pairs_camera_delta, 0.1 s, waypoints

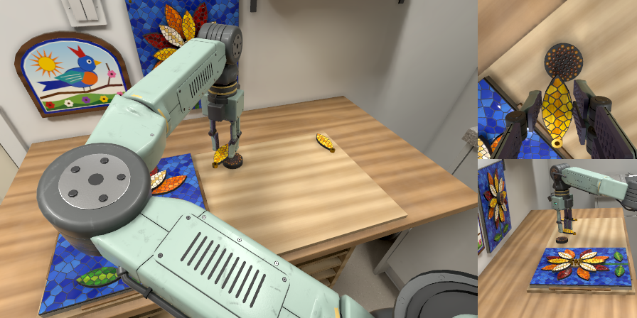R -37 -35 648, -1 76 65, 94 23 -26, 36. Base. Camera 485, 1 -76 -65

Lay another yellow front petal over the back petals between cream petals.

position x=-22 y=+13 z=-15 rotation rx=+0.0 ry=+7.2 rz=+6.2 grip=-6 | base forward=-1 left=+0 turn_left=+0.0
